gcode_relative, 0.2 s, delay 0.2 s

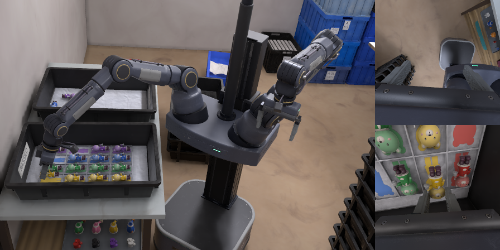R 669 -444 49, 24 -16 -96, 80 60 10, 30. L 300 301 375, 0 0 -100, 0 -100 0, 110. Base. Camera 1458 531 1184, -73 -35 -59, -50 86 9

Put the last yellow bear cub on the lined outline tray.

T1 G91 G1 X-0.8 Y-0.3 Z-2.6 A0.1 B0.2 C0.0 S45.1
